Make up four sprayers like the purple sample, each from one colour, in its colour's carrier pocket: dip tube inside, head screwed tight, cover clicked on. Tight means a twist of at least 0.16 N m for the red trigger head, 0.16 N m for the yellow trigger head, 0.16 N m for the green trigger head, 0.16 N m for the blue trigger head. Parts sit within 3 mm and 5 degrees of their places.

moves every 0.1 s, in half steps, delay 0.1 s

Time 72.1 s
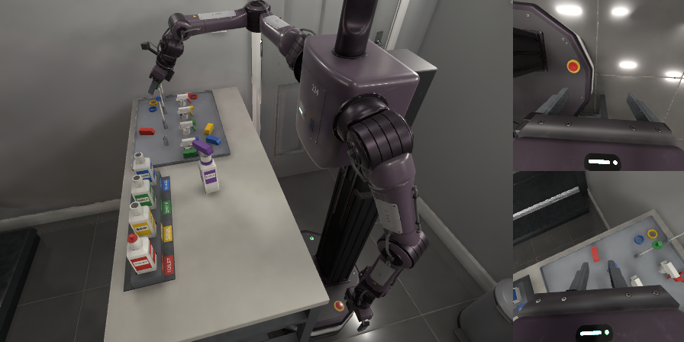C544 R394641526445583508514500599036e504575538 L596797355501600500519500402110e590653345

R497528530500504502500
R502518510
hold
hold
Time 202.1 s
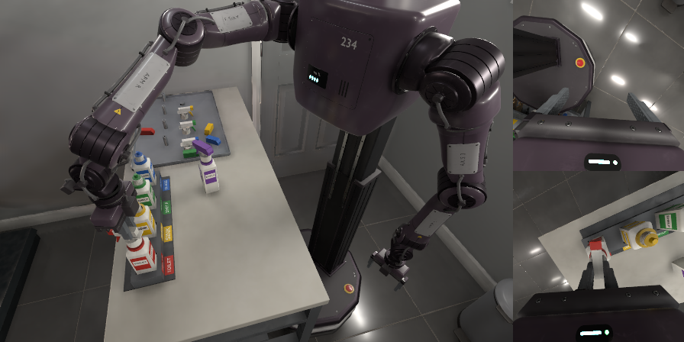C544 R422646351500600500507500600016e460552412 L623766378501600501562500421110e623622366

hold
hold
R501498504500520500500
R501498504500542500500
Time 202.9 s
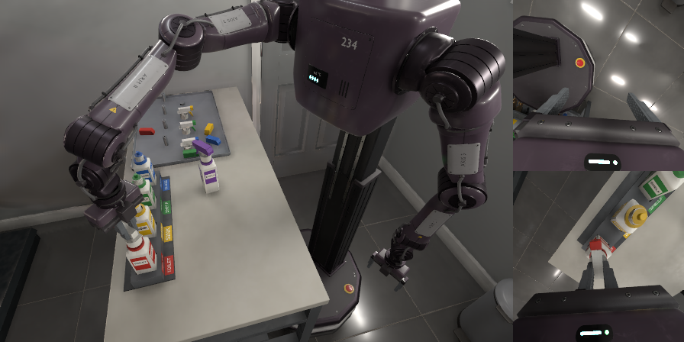C544 R422646351501600499564500577016e460556412 L623766378501600501562500421110e623622366

R501500504500596500500
R501500504500594500500e503508497
R501498504500596500500
R503498505502596500500e508502492
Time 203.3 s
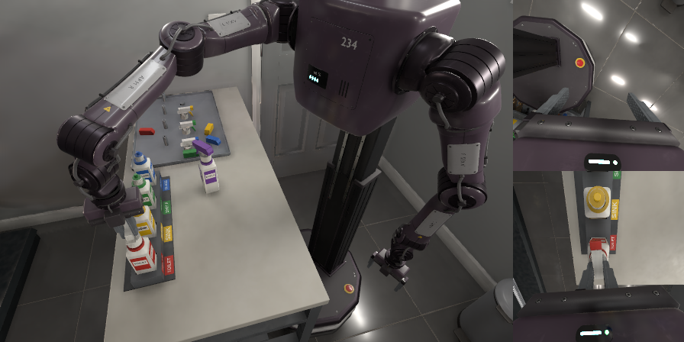C544 R422647351500600499597500523016e460558412 L623766378501600501562500421110e623622366

R503498505502596500500
R503498507500594500500e501500496
R503500507500596498500e503498497 Le502500499
R503500507500594498500
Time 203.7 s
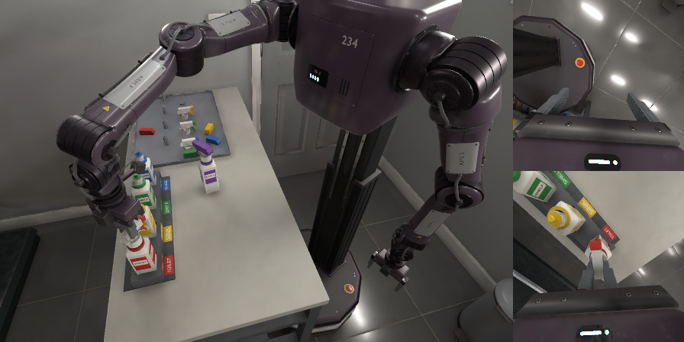C544 R422646351500600499587500451016e460558412 L623766377501600501562500421110e621622367

R505498505502586500500e506502493
R503498505500578498500
R503498505500566498500
R505498505500554498500
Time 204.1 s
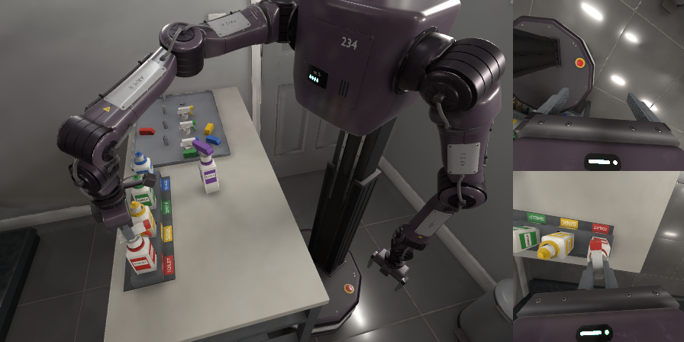C544 R421647351500600499541499409016e460558412 L623766378501600501562500421110e623622366

R505498505500540498500
R505498505500528498500
R505498505500516498500
hold
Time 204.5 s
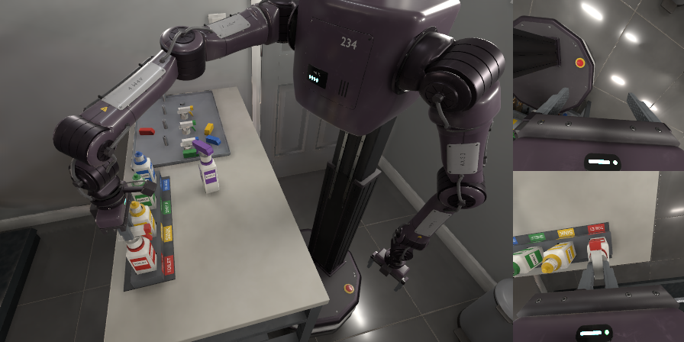C544 R422647351500600500518500402016e461560411 L623766378501600501562500421110e623622366

hold
R505498505500508500520
hold
hold
hold
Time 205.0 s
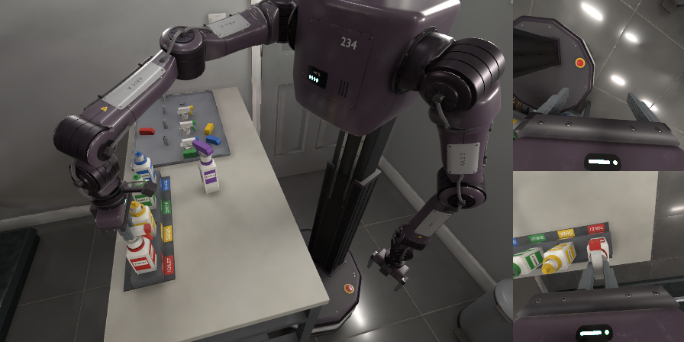C544 R422647351500600500516500401027e461560412 L623766378501600501562500421110e623622366

hold
hold
hold
R501498504
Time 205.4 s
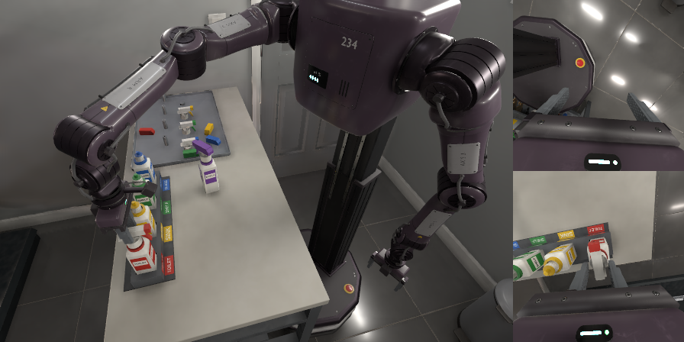C544 R422647351500600500514500401036e461560411 L623766378501600501562500421110e623622366

hold
hold
R501474504
R501450504
R501442504e495460505
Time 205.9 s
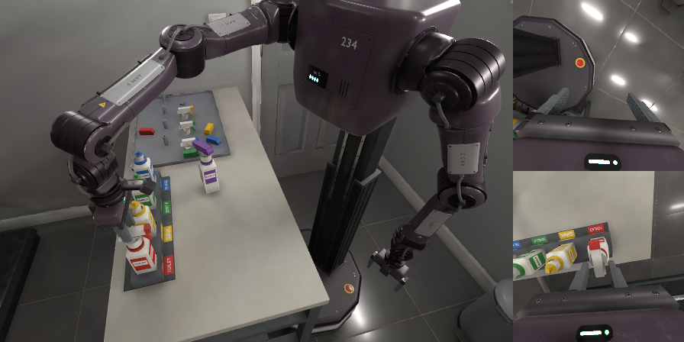C544 R422643351500600500514500401036e460559412 L623766378501600501562500421110e623622366

R503450505e500460502
R503470505
R503490505
hold
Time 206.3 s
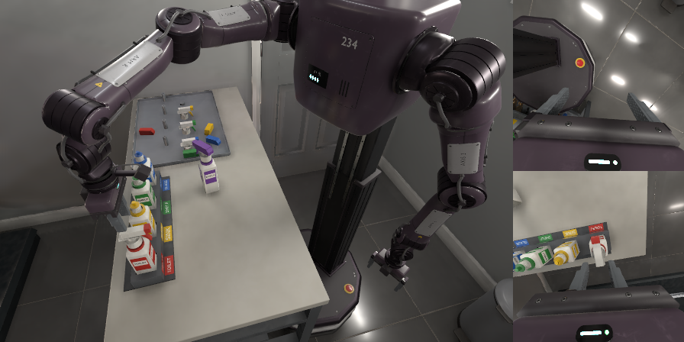C544 R422635351500600500514500401036e459551414 L624766378501600501562500421110e623622366

hold
B500500495
B500498481
B501497464
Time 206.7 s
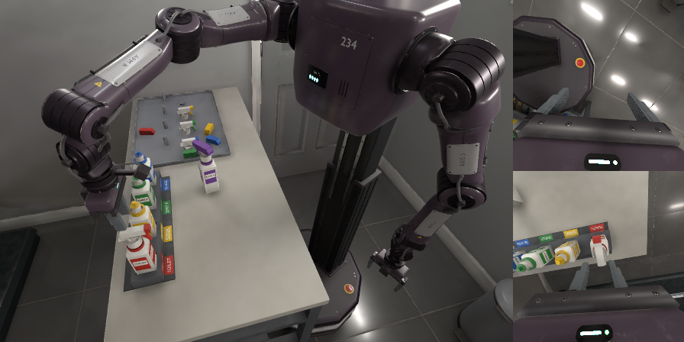C544 R421635353500600500513500401036e459551414 L623766377501600501561500420110e622622366

B501496454
B501496456
B501497469
hold
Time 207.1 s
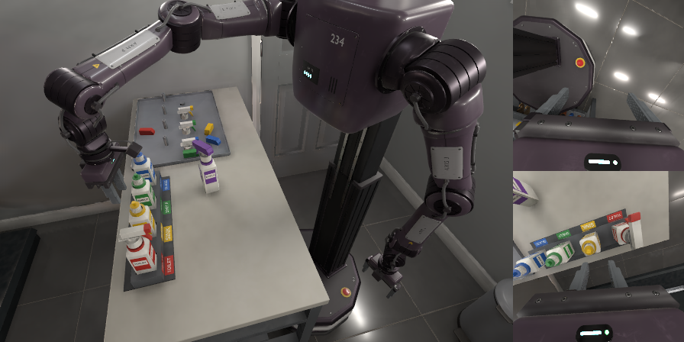C544 R411635374500600500500500400036e457551429 L615766372501600501550500413110e614622361

hold
hold
hold
hold
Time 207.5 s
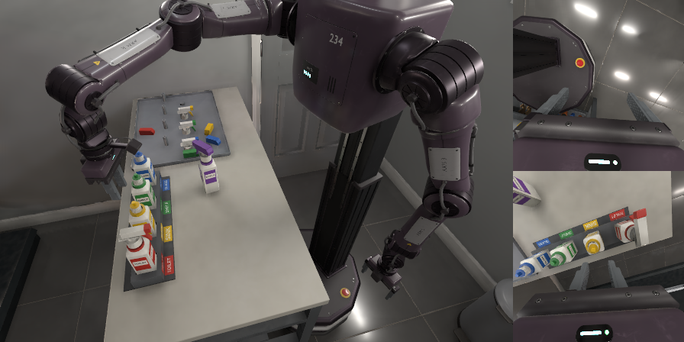C544 R411634375500600500499500400036e457551432 L615766371501600501549500413110e612622360

R500500506
hold
hold
hold
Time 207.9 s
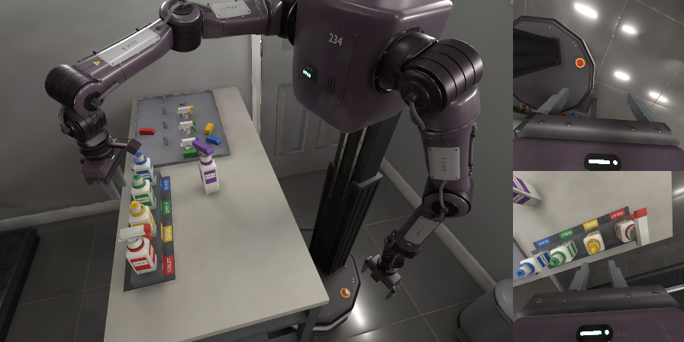C544 R411635375500600500499500400036e457551431 L614766371501600501549500413110e612622360

R502502528500500500506
R501506558e470486568
R500512592500498500500e463484601
R501516614e468492616
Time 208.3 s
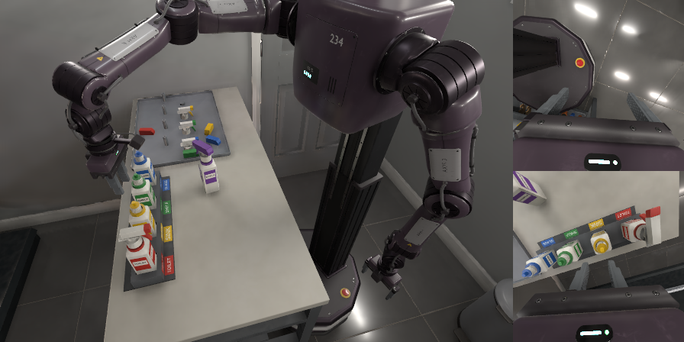C544 R411636383500600500500500400042e454550439 L614766371501600501549500413110e612622360

R500518622498498500500e478500621
R502516623500496500500e490498616
R502518621500496500500
R502518621500496498500
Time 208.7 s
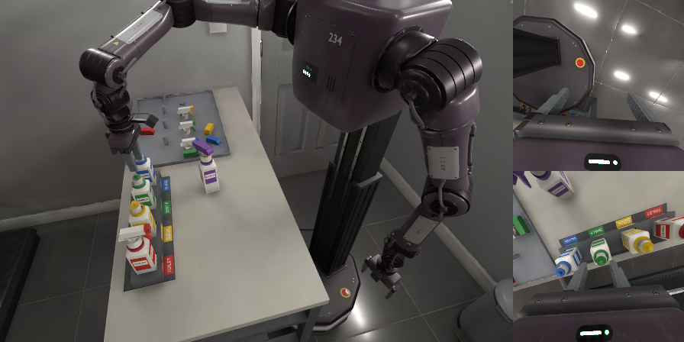C544 R411640410499600500502500400042e449548467 L614766371501600501549500413110e612622360

R502518623500494498500
R502518623500494500500
R500518622502494500500e529500589
R502518623502494500500e533500581
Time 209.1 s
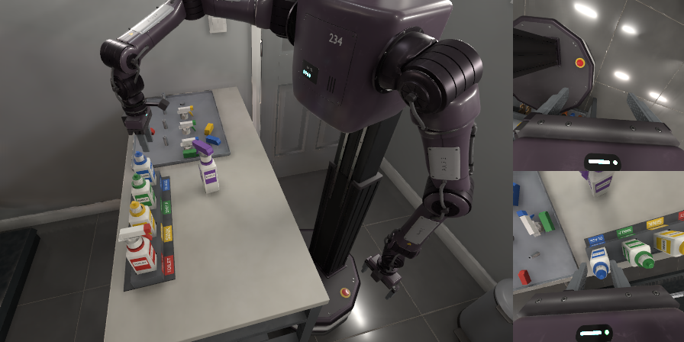C544 R412645438500600499506499400042e453550490 L614766371501600501549500413110e612622360

R502518621500494500500e538506577
R502518621500492500500
R500518620500492500500
R500518620502494500500
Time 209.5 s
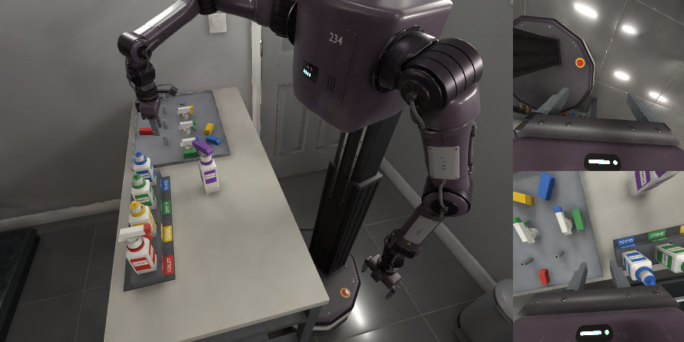C544 R412649465500600499512499401042e462551508 L614766371501600501549500413110e612622360

R502518623502494500500
R502516621500494500500
R502516621500494500500
R502518621502494500500
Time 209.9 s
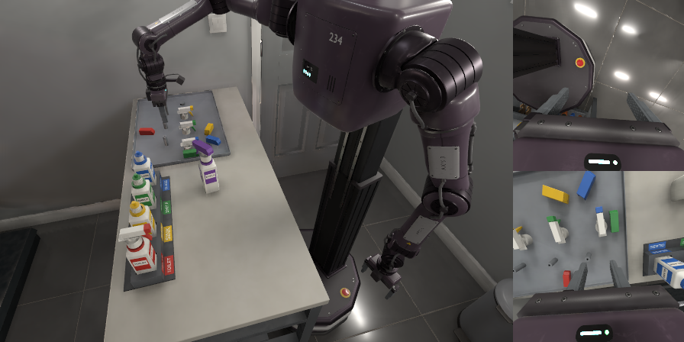C544 R412653492500600499517499401042e472554520 L614766371501600501549500413110e612622360

R502518621502494500500
R502516621500494500500
R502516621
R502518619502498502500
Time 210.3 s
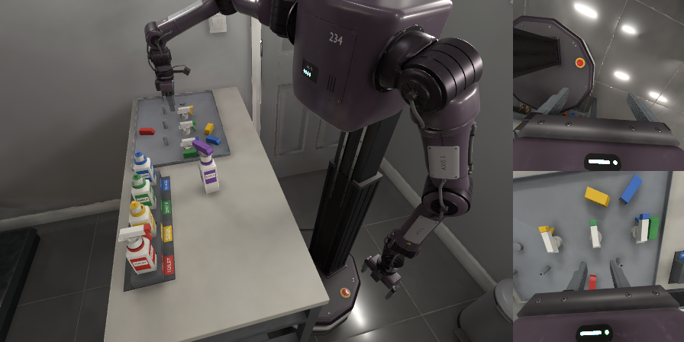C544 R412658520501600499521499402042e478556525 L614766371501600501549500413110e612622360

R500522616502496502500
R501526606
R501538584500498500500
R501548562
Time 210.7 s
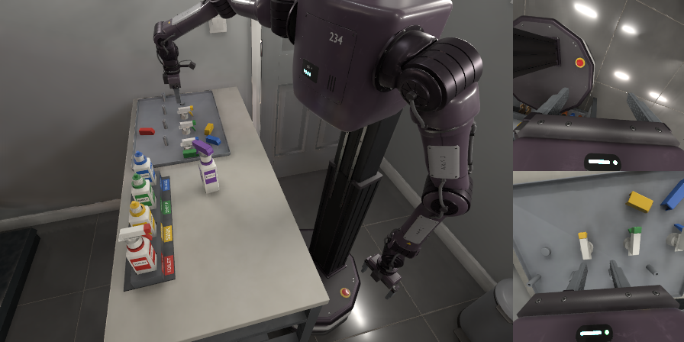C544 R413664545500600499523499403042e476558523 L614766371501600501549500413110e612622360

R501548532
R503540510502500502500
R502522502
hold
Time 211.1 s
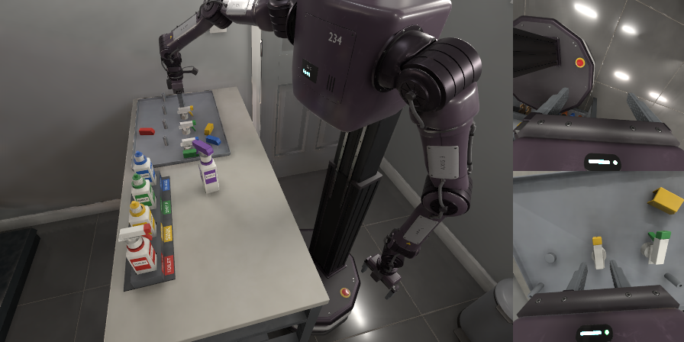C544 R413674551500600500524500403042e471565517 L614766371501600501549500413110e612622360

hold
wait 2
R504498498
R504506498
R502520496
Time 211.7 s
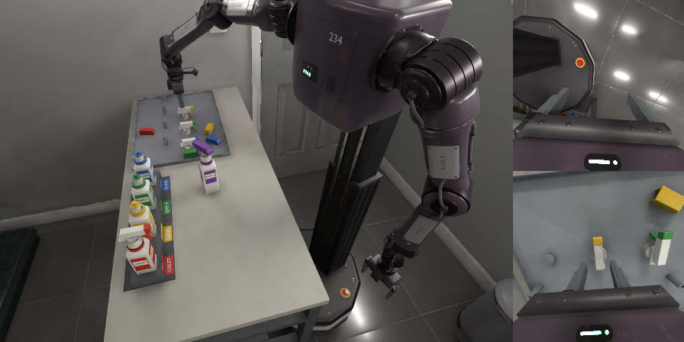C544 R413674551500600500524500403042e471565517 L614766371501600501549500413110e612622360

R502528496500500498500
R502532496
R502526498500500500460
R502514498500500502460
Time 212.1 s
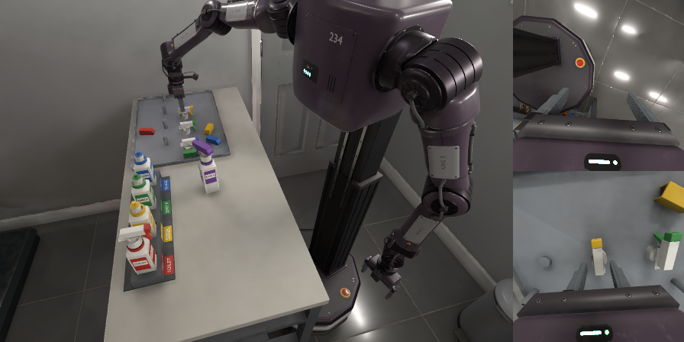C544 R413681551501600500524500403042e469572513 L614766371501600501549500413110e612622360

R502504498500500502460
R504500500
R504498498500500500473
hold
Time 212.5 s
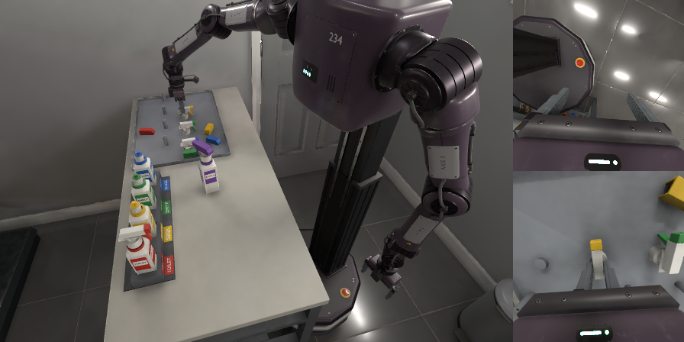C544 R412683551500600500524500403016e469572513 L614766371501600501549500413110e612622360

hold
hold
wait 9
R504496496
hold
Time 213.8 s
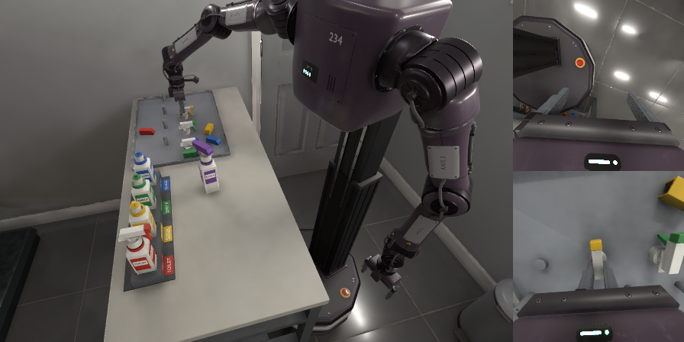C544 R412683551500600500524500403016e469572513 L614766371501600501549500413110e612622360

hold
hold
R502470498
R502444494
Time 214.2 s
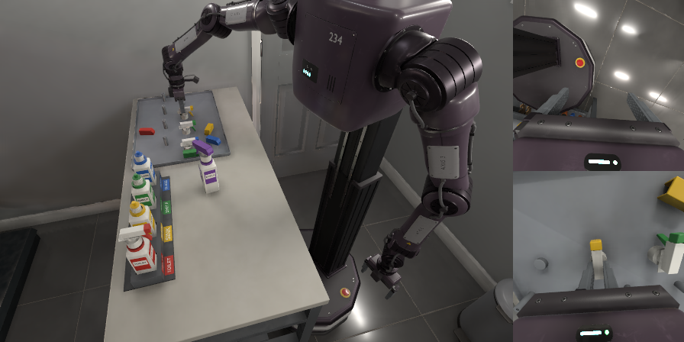C544 R413682551500600500524500403016e469572513 L614766371501600501549500413110e612622360

R500428478
R497424458
R492428429
R484434402
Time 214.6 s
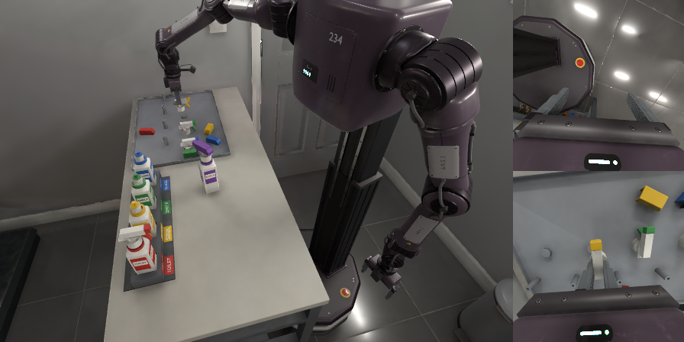C544 R411665541500600500524500403016e474559521 L614766371501600501549500413110e612622360

R481440390
R481444386
R484448384
R486448384
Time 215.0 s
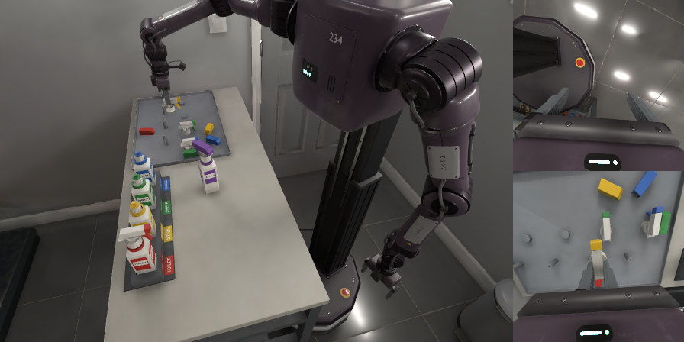C544 R406653516500600500524500403016e474556522 L614766371501600501549500413110e612622360

R488446385500498500500
R490446385
R491448385
R495452385
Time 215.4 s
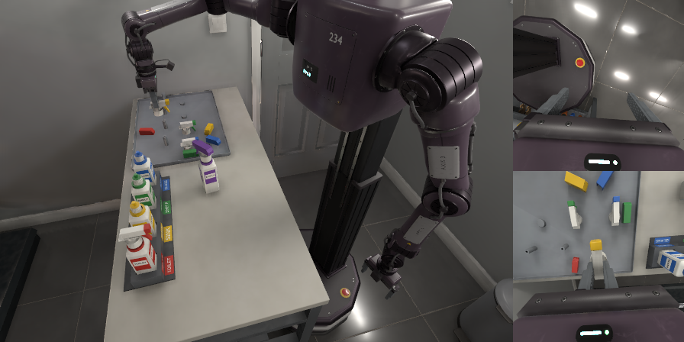C544 R403643494500600500525500403016e470554518 L614766371501600501549500413110e612622360

R498456383e462470451 Le502500500
R500458380e461452441
R502462380500498500500e463458437
R508470380e466464431
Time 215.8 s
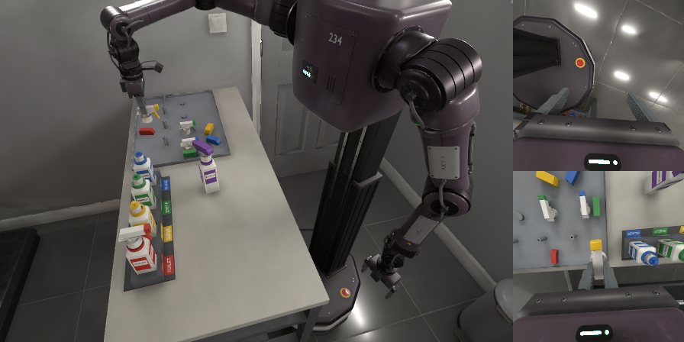C544 R401633468500600500525500403016e462548508 L614766371501600501549500413110e612622360

R512480379e468474427
R514484377e470484423
R518490377e475482418
R520494377498498500500e479478410
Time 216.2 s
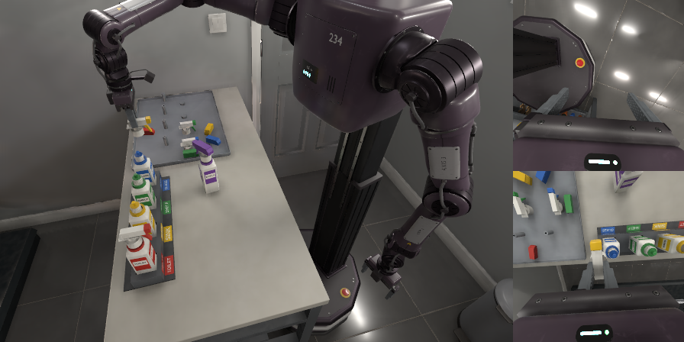C544 R403629440500600500525500403016e455542492 L614766371501600501549500413110e612622360

R522496375
R524496376
R528498378
R530498378
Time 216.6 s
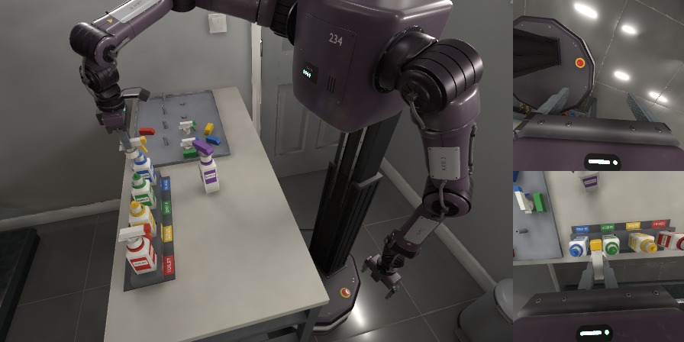C544 R407629412500600500526500403016e451540471 L614766371501600501549500413110e612622360

R532500378e509508392
R532504384e517510389
R528512402e522516403
R522522426
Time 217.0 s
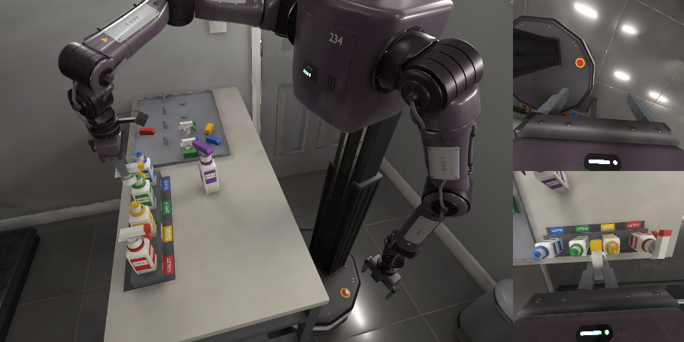C544 R413630386501600500526500403016e452542448 L614766371501600501549500413110e612622360

R513532461
R505534488
R500522502
R500506504
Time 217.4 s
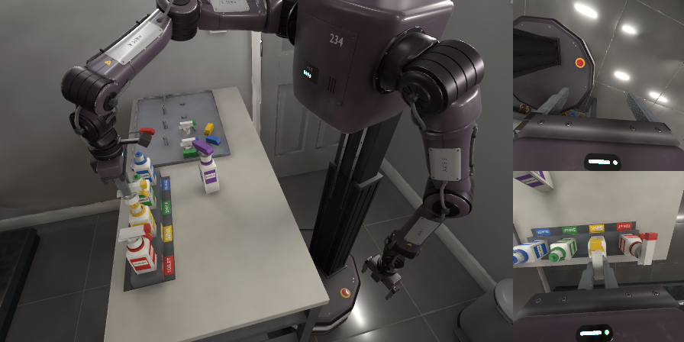C544 R415637377500600500526500403016e455547437 L614766371501600501549500413110e612622360

hold
hold
hold
hold
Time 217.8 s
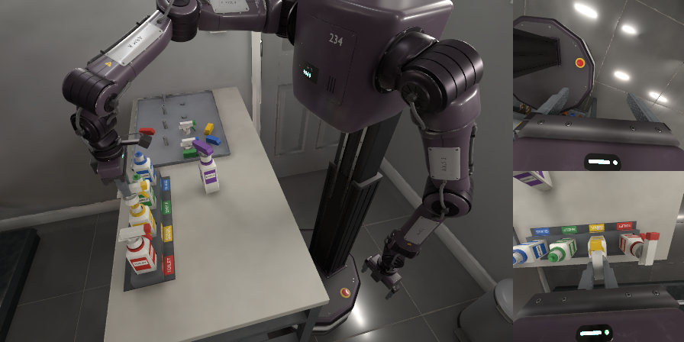C544 R415637377500600500526500404016e455547437 L614766371501600501549500413110e612622360

R500498506
R500500506
R501500506
hold
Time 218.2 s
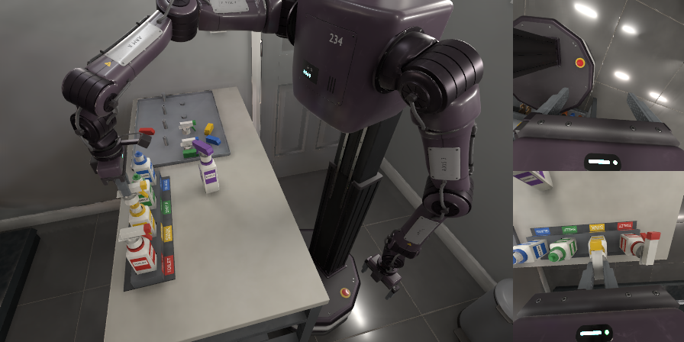C544 R415637378500600500526500403016e455547437 L614766371501600501549500413110e612622360

hold
hold
R502504502
R502512502
R502516504
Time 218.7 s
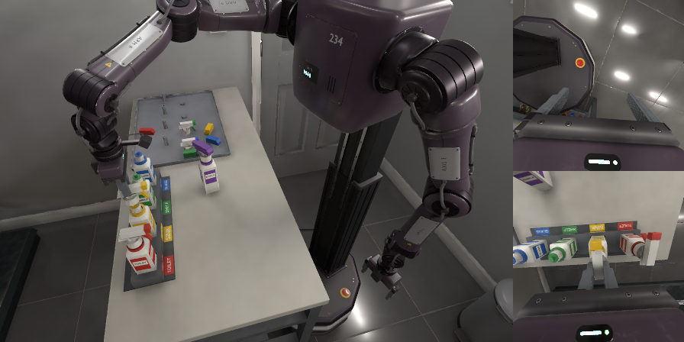C544 R415638378500600500526500403016e455548437 L614766371501600501549500413110e612622360

R502516504
R502516502
R502516502
R502512502
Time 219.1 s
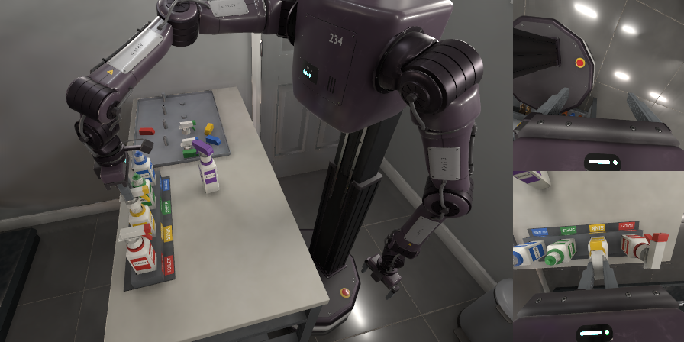C544 R415642378500600500526500403016e455550437 L614766371501600501549500413110e612622360

R502508502
R502506502
R502504504
hold
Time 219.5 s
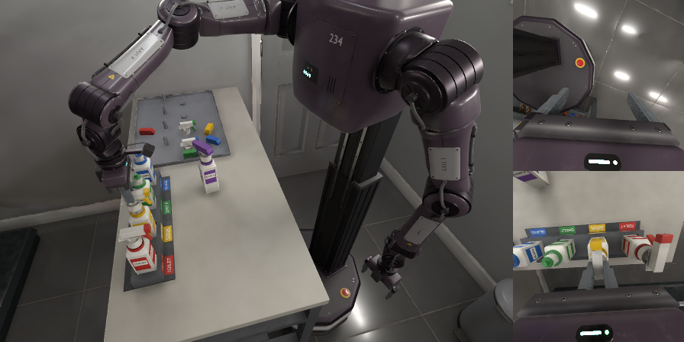C544 R415644378500600500526500404016e455552437 L614766371501600501549500413110e612622360

hold
hold
R502500502502512500500
R502500502502524500500
R504500502500534500500
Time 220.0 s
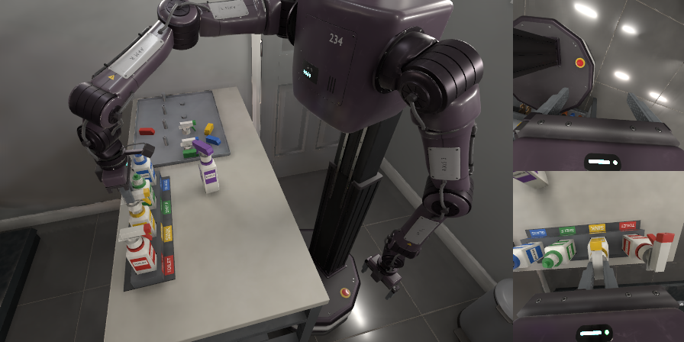C544 R415645378500600500520500402016e455552436 L614766371501600501549500413110e612622360

R502500504500538500536
R502500504500532500500
R502500504500522500500
R502500502500512500500
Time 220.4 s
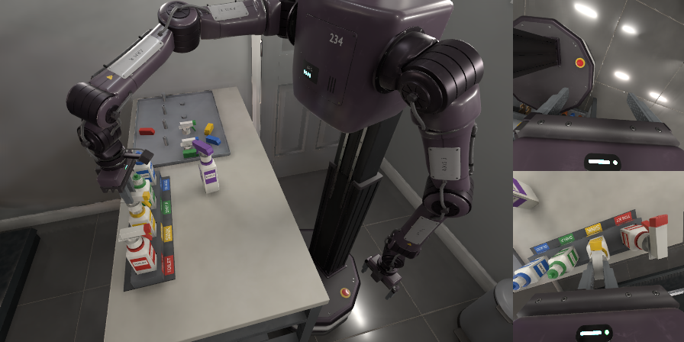C544 R415645378500600500497500400019e455554436 L614766371501600501549500413110e612622360

hold
hold
hold
hold
hold
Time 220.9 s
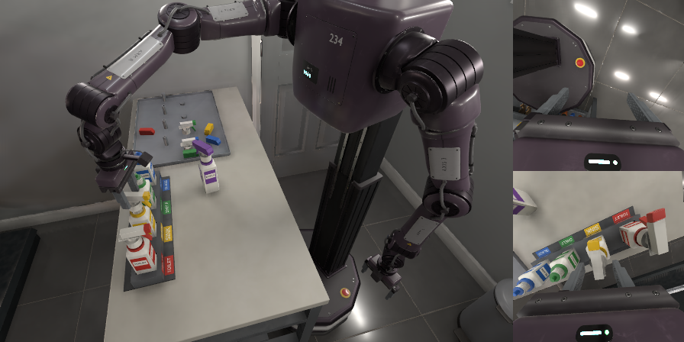C544 R415645378500600500492500400052e455554436 L614766371501600501549500413110e612622360

R502482504500476500500e500482498
R502468502500448500500e500468498
R502466502500422500500e502466498
R504472502500400500500e504466496
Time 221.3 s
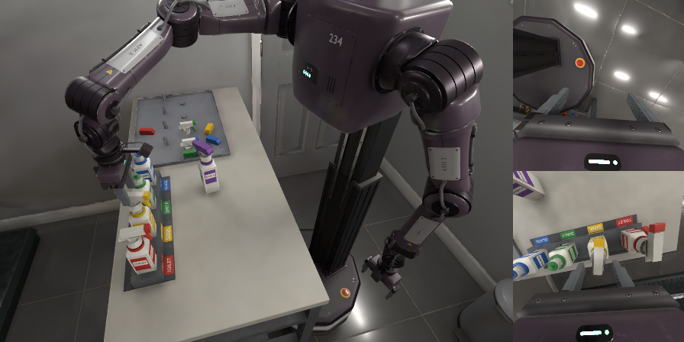C544 R415640378500600500528500404052e455548437 L614766371501600501549500413110e612622360

R502484502500390500500e507472493
R502494504500390500500e507476493
R502500504500390500500
R500498502500388500500e502498496
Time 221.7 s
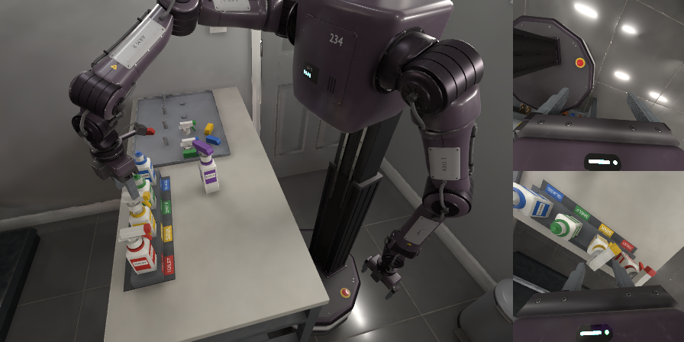C544 R415638378500600500586500449052e456543436 L614766371501600501549500413110e612622360

R502498502500388500500
R502500504500390500500e500504498
R502498502500388500500e500506498
R502498502500388500500e500506498
